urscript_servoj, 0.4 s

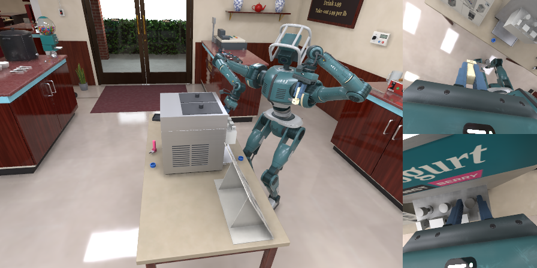R joints 115 25 -114 111 83 -79 114, 470 -106 275, 38 -19 -90, -49 -87 -2, 33. L joints 139 61 -93 104 120 -114 36, 359 295 525, 16 -4 -99, -22 -98 1, 13. Torso joints 364. Base. Camera 1434 844 944, -55 -66 -52, -78 62 3
servoj([2.0075, 0.4315, -1.9820, 1.9363, 1.4481, -1.3855, 1.9969]) # right
rq_move(179) # right
servoj([2.4310, 1.0724, -1.6307, 1.8118, 2.0904, -1.9824, 0.6352]) # left
rq_move(224) # left
set_torso([0.364])
set_base([0.000, 0.000, 0.0000])

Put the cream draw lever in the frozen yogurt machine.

servoj([2.0956, 0.4849, -1.8992, 1.9625, 1.5554, -1.4604, 1.9050]) # right
servoj([2.3572, 0.9789, -1.6674, 1.8896, 2.0593, -1.8443, 0.8971]) # left
rq_move(254) # left
